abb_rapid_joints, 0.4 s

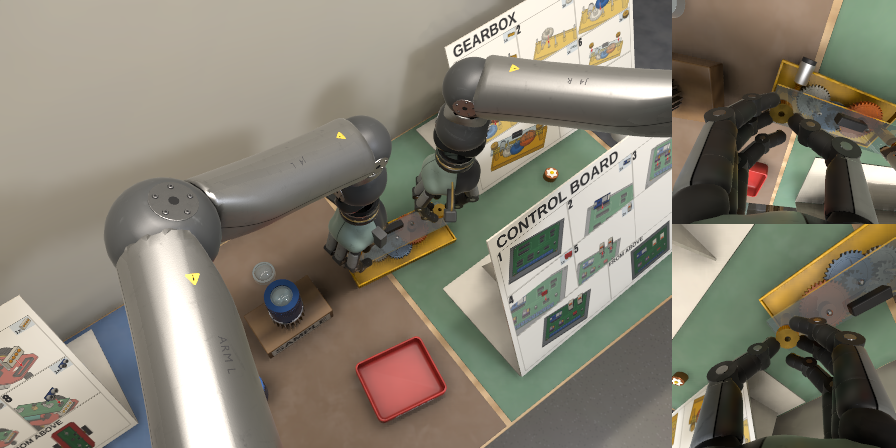R joints 84 13 -108 67 -69 2 72, 599 -92 70, 0 0 -100, 29 96 1, 16, tips 0 -13 144, 23 15 146, 0 21 146, -23 8 144. L joints 90 13 -118 80 -62 5 -83, 552 72 70, -1 0 -100, 47 -88 -1, 14, tips 0 13 143, 23 -13 146, 0 -18 147, -23 -3 143. Torso joints 813. Base. Camera 157 172 961, 45 -7 -89, -25 -97 -5
T_ROB_R: MoveAbsJ [83.8,13.3,-108.0,66.8,-69.4,1.7,71.6], vmax, fine, tool0;
T_ROB_R: g_MoveTo 16.3;
T_ROB_R: Set_thumb [0.0,-13.4,143.6];
T_ROB_R: Set_index [23.0,14.6,145.9];
T_ROB_R: Set_middle [0.0,20.6,146.2];
T_ROB_R: Set_ring [-23.0,7.9,144.4];
T_ROB_L: MoveAbsJ [90.0,12.7,-118.2,80.3,-62.3,4.6,-83.5], vmax, fine, tool0;
T_ROB_L: g_MoveTo 14.1;
T_ROB_L: Set_thumb [0.0,13.3,143.2];
T_ROB_L: Set_index [23.0,-13.3,145.8];
T_ROB_L: Set_middle [0.0,-18.5,147.1];
T_ROB_L: Set_ring [-23.0,-3.2,142.8];
Set_torso [813.1];
Set_base [0.0,0.0,0.0];

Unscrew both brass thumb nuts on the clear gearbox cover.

T_ROB_R: MoveAbsJ [88.8,10.0,-118.6,68.6,-61.9,9.2,23.5], vmax, fine, tool0;
T_ROB_R: g_MoveTo 0.1;
T_ROB_R: Set_thumb [0.0,3.1,135.6];
T_ROB_R: Set_index [23.0,6.4,142.9];
T_ROB_R: Set_middle [0.0,9.8,143.3];
T_ROB_R: Set_ring [-23.0,4.9,143.1];
T_ROB_L: MoveAbsJ [85.4,13.0,-110.7,75.6,-68.0,1.3,-34.3], vmax, fine, tool0;
T_ROB_L: g_MoveTo 0.2;
T_ROB_L: Set_thumb [0.0,-2.4,135.7];
T_ROB_L: Set_index [23.0,-2.8,141.8];
T_ROB_L: Set_middle [0.0,-1.9,141.6];
T_ROB_L: Set_ring [-23.0,-3.0,142.7];
Set_base [0.1,0.1,0.0];
